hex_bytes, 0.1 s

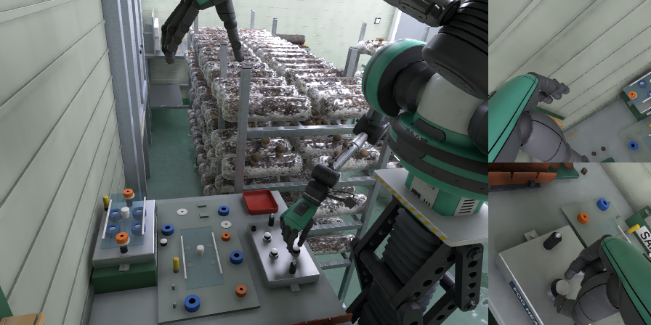R 190 661 711, 0 100 -1, -76 -1 -65, 13, tips 15 27 124, 16 66 125, 7 43 68, -10 40 60, -22 41 54. L -59 113 577, 0 100 0, 98 0 22, 96, tips 15 12 123, 21 -106 124, 4 -106 125, -13 -107 122, -28 -104 102. Base. Camera 720, 3 48 87, 100 -6 0

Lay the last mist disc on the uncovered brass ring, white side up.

7BF84979B8007FF8D8DAD8008008007F380F8007FF7F980F801807824800800800800800800800800800000800800800800800800800800800800800800800800800800800800
